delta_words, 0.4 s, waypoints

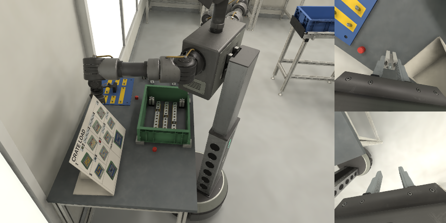R 317 986 1733, 0 100 0, 17 0 99, 46. L -351 1010 1080, 0 100 0, 48 0 -88, 29. Base. Camera 1096, 3 68 73, 100 -5 0

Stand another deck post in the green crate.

R right 0 L right 117 up 57 away 50 cw 24 close 29 B500500500
